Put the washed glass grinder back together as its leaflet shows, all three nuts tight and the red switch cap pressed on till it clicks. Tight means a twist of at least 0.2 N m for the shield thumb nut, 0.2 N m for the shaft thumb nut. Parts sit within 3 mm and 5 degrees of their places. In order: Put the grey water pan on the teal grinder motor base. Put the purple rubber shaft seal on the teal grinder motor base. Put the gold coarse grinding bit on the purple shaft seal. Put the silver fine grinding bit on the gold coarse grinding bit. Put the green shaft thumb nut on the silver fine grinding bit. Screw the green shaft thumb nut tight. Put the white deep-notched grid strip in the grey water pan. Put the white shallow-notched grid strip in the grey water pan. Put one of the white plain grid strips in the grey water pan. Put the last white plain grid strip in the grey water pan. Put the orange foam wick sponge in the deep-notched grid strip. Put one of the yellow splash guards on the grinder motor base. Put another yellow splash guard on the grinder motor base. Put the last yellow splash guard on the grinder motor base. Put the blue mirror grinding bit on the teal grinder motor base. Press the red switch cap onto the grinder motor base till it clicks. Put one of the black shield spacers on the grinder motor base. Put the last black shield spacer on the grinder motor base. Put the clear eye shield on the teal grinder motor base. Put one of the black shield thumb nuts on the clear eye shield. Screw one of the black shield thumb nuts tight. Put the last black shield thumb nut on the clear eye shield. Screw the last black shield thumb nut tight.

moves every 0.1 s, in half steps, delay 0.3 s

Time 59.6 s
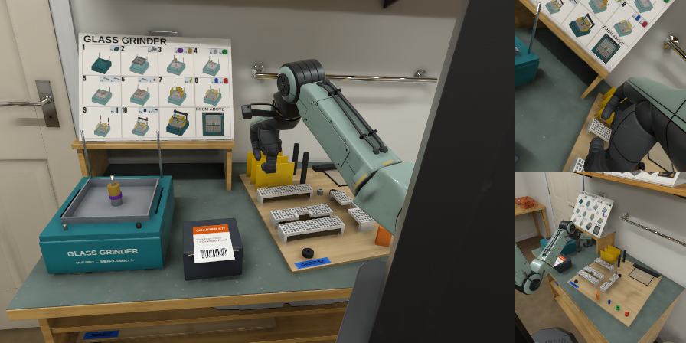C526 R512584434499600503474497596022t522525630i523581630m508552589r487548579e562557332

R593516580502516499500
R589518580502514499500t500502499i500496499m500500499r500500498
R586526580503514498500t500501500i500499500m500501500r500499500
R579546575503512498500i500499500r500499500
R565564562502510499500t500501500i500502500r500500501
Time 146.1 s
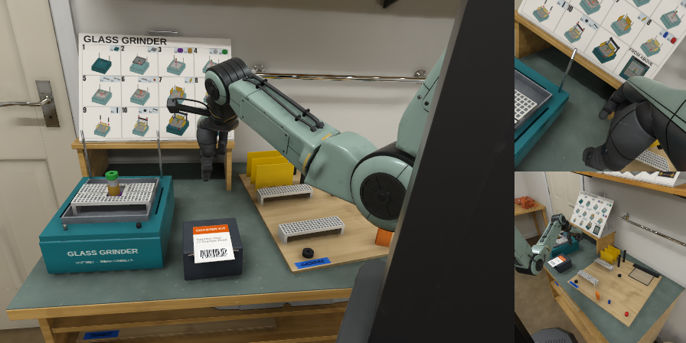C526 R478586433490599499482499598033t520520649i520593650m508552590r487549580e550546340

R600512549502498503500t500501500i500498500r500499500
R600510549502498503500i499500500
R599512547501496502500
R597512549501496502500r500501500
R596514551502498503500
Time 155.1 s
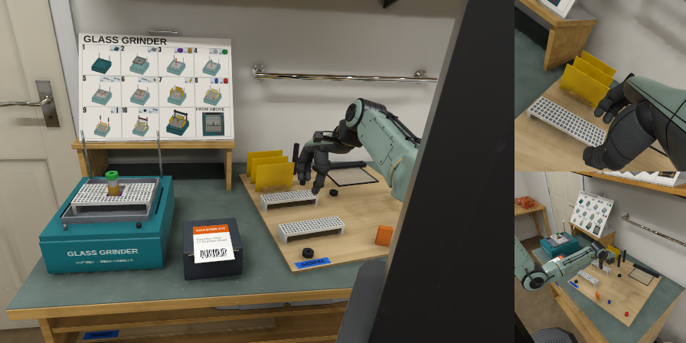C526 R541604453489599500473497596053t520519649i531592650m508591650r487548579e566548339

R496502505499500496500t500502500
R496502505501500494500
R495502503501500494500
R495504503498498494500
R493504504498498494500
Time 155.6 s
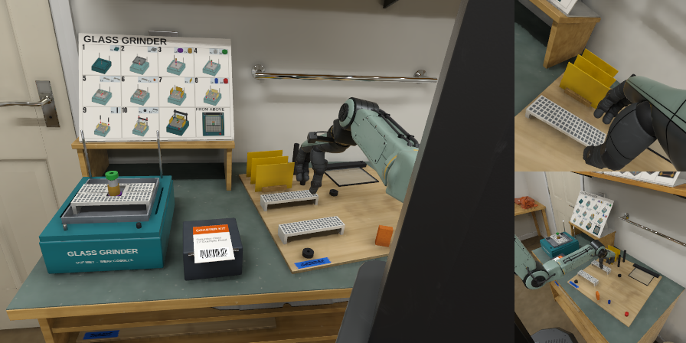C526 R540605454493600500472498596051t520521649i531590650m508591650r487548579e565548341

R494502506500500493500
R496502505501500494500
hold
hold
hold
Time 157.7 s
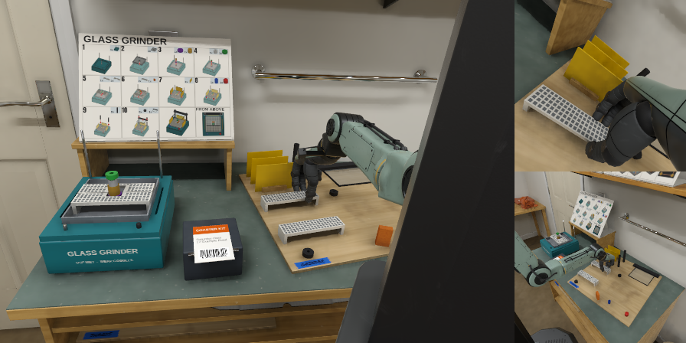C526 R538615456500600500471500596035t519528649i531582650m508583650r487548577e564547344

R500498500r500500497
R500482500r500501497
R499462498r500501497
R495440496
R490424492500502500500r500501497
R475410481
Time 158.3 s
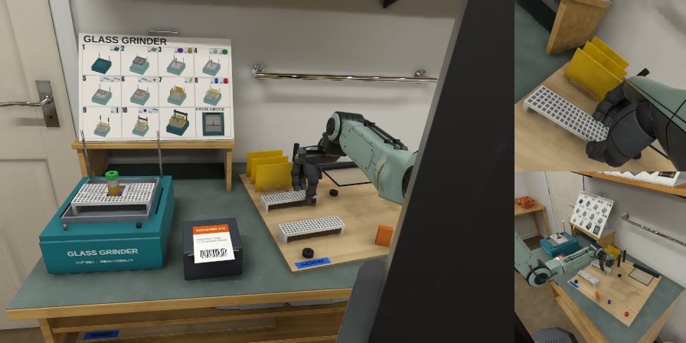C526 R538612456500600500471500596034t519528649i531582650m508582650r487549572e564547343

R459406467
R439416452497502499500r499502499
R423434441497504499500
R411452434498504501500
R405464433498504501500
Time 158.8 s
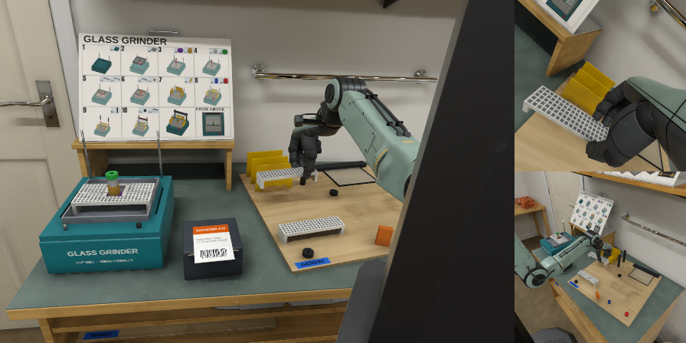C526 R532589450500600501473499596034t519528649i531582650m508582650r487550568e563548339

R400468439498504501500
R397468446498504501500
R392468456498506501500
R388466464
R386466472498504501500
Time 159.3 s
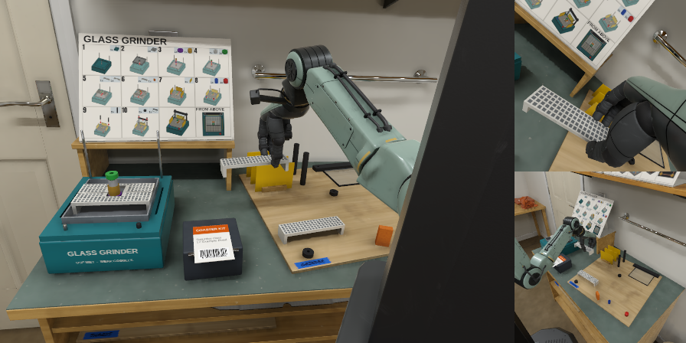C526 R509578434500600501477499597034t519528649i531582650m508582650r486552567e560549334

R387466481498506501500
R386466491498504501500
R385466500498504501500
R384466510500504500500
R387470517501504502500
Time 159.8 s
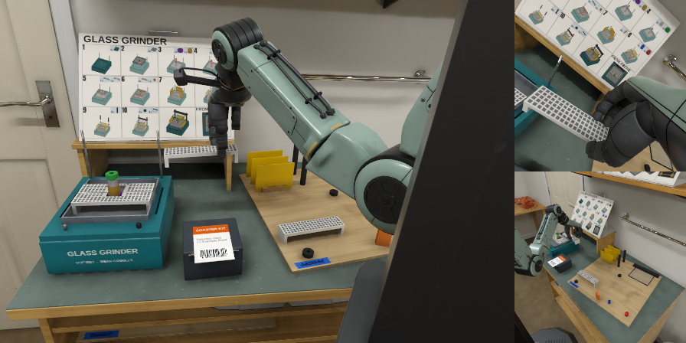C526 R475568424500600500483500599034t519528649i531582650m508582650r486552567e541544343

R393488520501504502500
R399506521501504502500
R418540518
R441576515499502503500
R465592509
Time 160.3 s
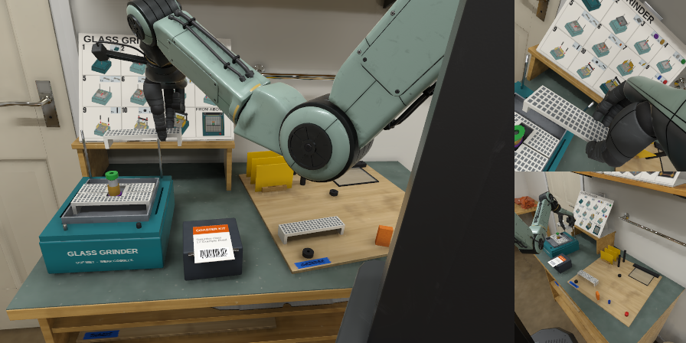C526 R447562427501600500487500599034t519528649i531582650m508582650r486552567e521533352

R486588504
R498574501502500503500
R502554499
R503532501
hold
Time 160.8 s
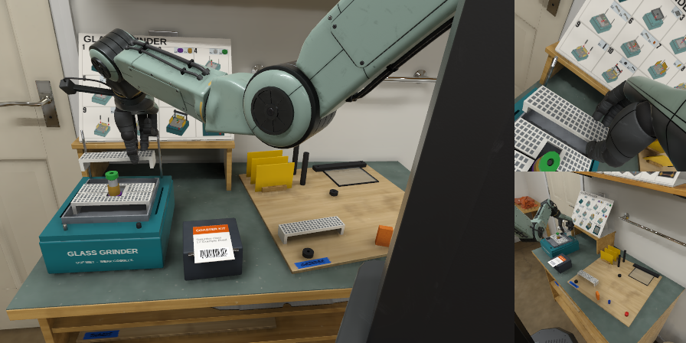C526 R431582430501600499489501599034t519528649i531582650m508582650r486552567e512526355

hold
hold
hold
R501500497
R502502496501500502500
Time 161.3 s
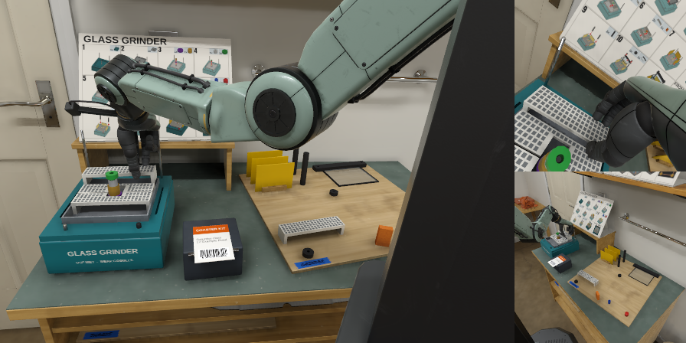C526 R432588431500600500489500599034t519528649i531581650m508582650r486552567e512526355

R502502496502502503500
R502502496
R502504496t503519496i498489498
R501508497498500501500
R499510498
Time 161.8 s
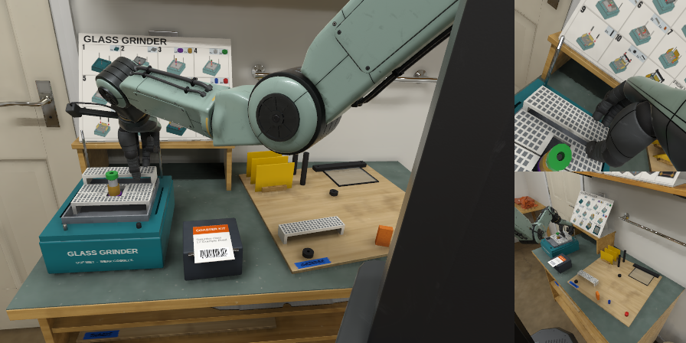C526 R432588430498600501490499599034t519528649i531582650m508582650r486552567e513527354

R500508500
R500508500
R502508499
R500506500
hold
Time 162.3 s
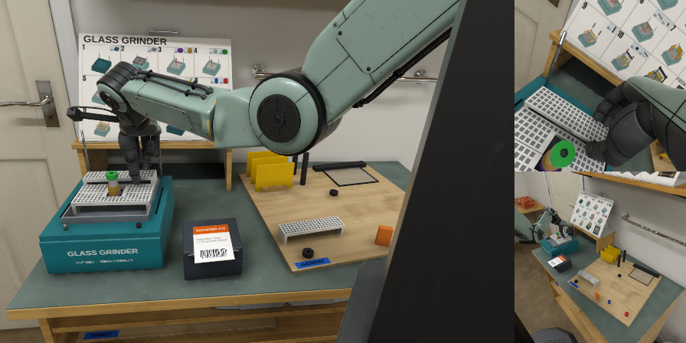C526 R432591429498600500490499599034t520528649i530582650m508582649r486552567e513527354

hold
Rt502518496i499490498m500493498
Rt501508499i500496499m500497499
Rt500499500i500501500m499500500
Rm500501500
Rt500499500
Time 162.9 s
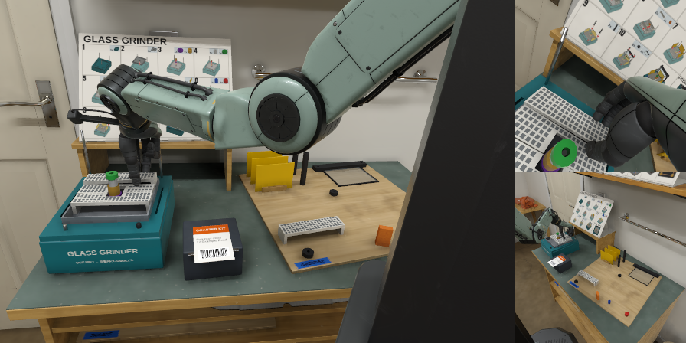C526 R432592430498600500490500599035t520528649i530582651m508582650r486552567e513527354

Ri500501500m500501500
Rt500498500i500502500m500502500
Rt500495500i500506500m500506500r500499502
Rt500494500m500505500r500498506
Ri500503499m500503500r501497508
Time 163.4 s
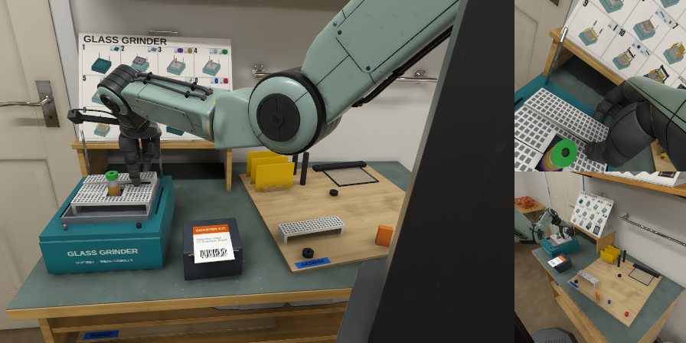C526 R432592430498600500490500599039t520526649i531584651m508584650r486552567e513527354

Rr501498508
R502488499r500499506
R502470499r500500504
R503448501t500502500
R503430501t500501500i500502500m500501500
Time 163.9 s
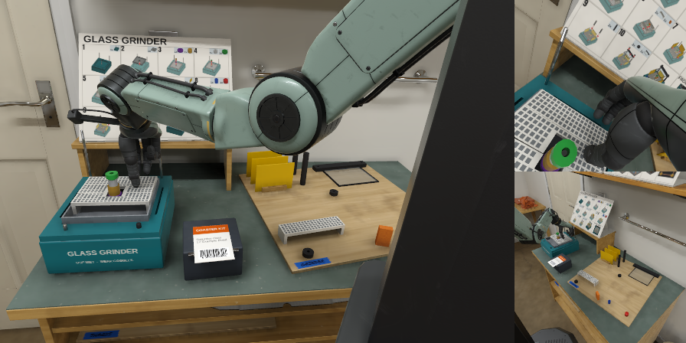C526 R432591429498600500490500599049t520521649i531589650m508589650r487549577e514528354

R512414499m500502500
R525402498
R551414497499498498500
R578436494499496498500
R597470494499494498500
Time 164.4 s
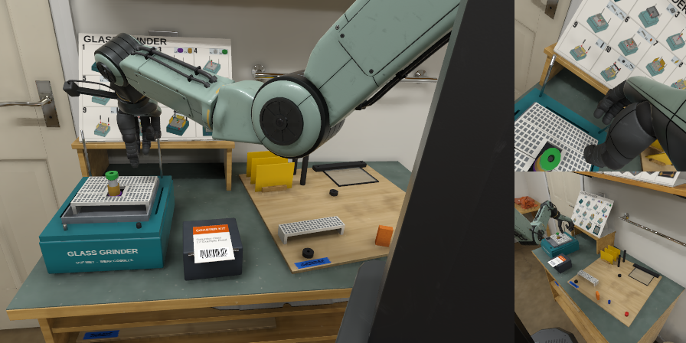C526 R433576429497600501490499599049t520521649i531590650m508590650r487549579e515528353

R608506493499494498500
R613530493499494498500
R612538491499494498500
R612538491498496497500
R612536491499496496500
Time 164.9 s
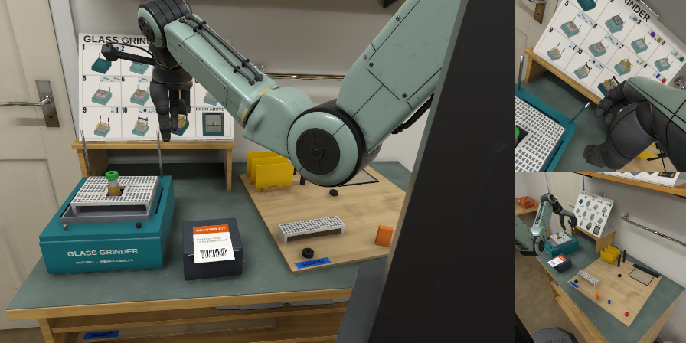C526 R455562428497600501486499599050t520521649i531591650m508591650r487549579e529537349

R612536491501494497500
R612536491
R610536492499496498500
R610536492499494498500
R610536492499494498500
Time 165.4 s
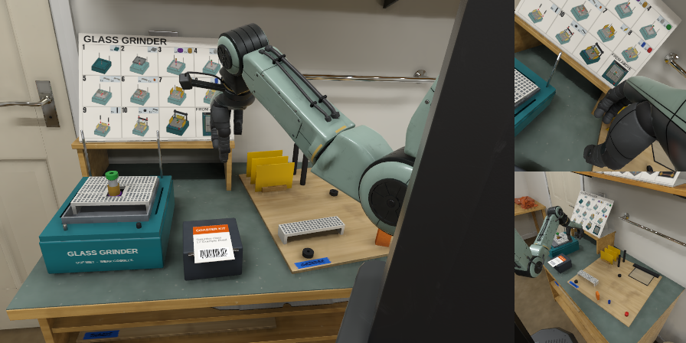C526 R489574426499600501480499598050t520521649i531591650m508591650r487549579e555548335

R610536492501496497500
R610536492502496499500
R609536490502496499500
R606542490501496497500
R600552491499496498500
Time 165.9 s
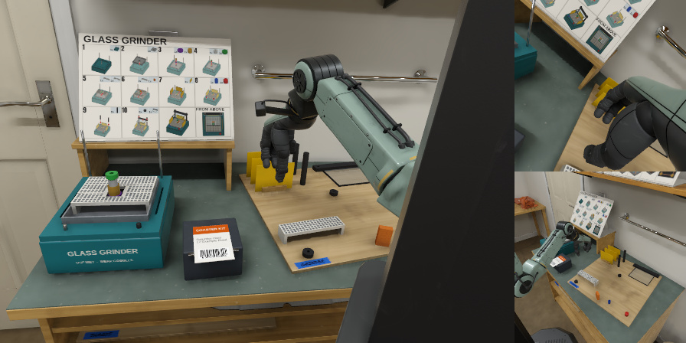C526 R520583424499600500475500597050t520521649i531591650m508591650r487549579e568550319

R580558495499496498500
R557562496
R534560497
R513548498501500497500
R503528501
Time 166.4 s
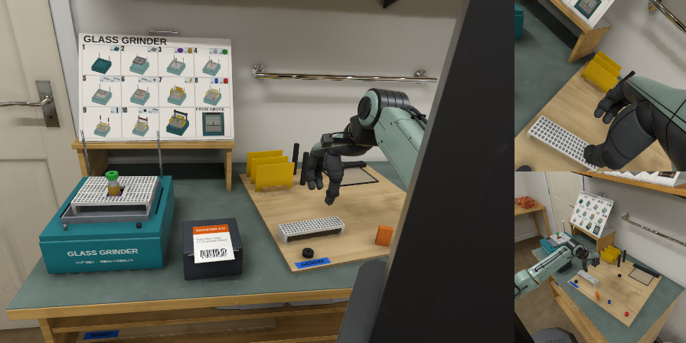C526 R545595422499600500471500596050t520521649i531591650m508591650r487549579e569550310

R500512500
R500502500
hold
hold
R500512500
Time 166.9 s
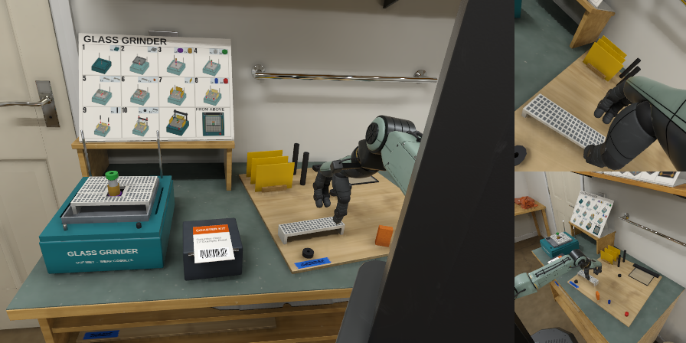C526 R549606421500600500470500595050t520521649i531591650m508591650r487549579e569549308

R500530500500498500500
R500538500
R500536500t500501500
R500524500t500505500i500497500m500496500
Rt500506500i500496500m500495500
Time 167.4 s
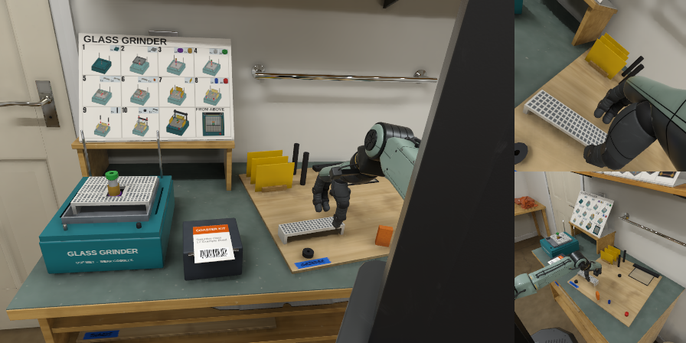C526 R549610421500600500469500595050t520521649i531591650m508591650r487549579e568550308

R500500500i500496500m500495500
R500500500t500505500i500496500m500495500
Rt500504500i500496500m500495500
Rt500504500i500496500m500498500
Rt500501499i500501500
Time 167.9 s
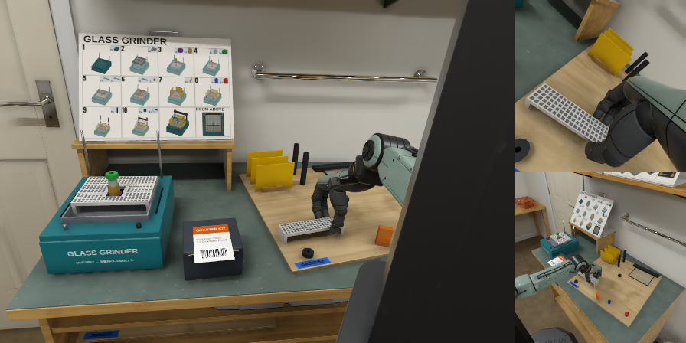C526 R549615421500600500469500595039t520527649i531586650m508585650r487549579e568550308

Rt500508498i500498499m500496498r500500499
Rt501515497i499494499m500493498r500500496
Rt501519496i499491498m499491497
Rr500500496
Ri499491498m499490497r500500497
Rm500490497r500500497
